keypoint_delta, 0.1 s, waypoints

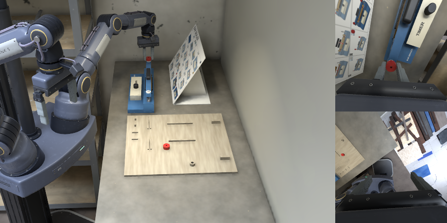R -292 617 919, 0 100 0, -45 0 -89, 110. L -100 1003 1993, 0 100 0, -97 0 -24, 29. Base. Camera 1138, 0 56 83, 100 0 0

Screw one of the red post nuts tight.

R500500500501500499501501499 L500499499511500515489500486 B500499500
